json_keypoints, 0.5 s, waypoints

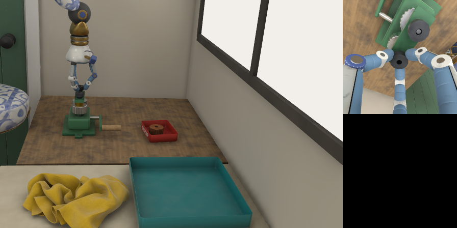R 399 56 144, 1 0 -100, -100 -1 -1, 22, tips 0 -19 146, 16 9 146, -17 10 146. Base. Camera 444 -1360 586, 19 92 -35, 98 -17 8
{"arm": {"points": [398.4, 55.8, 263.7, 420.4, 56.2, 143.9, 378.4, 55.6, 143.5], "thumb": [0.0, -18.9, 145.9], "index": [16.0, 9.0, 145.9], "middle": [-17.1, 9.8, 145.6]}, "base": [0.0, 0.0, 0.000]}

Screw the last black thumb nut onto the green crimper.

{"arm": {"points": [398.1, 56.0, 259.4, 407.2, 45.4, 139.4, 391.5, 67.4, 139.3], "thumb": [0.0, -5.6, 139.8], "index": [1.7, -1.2, 137.2], "middle": [-1.7, 0.4, 137.7]}, "base": [0.2, 0.0, 0.000]}
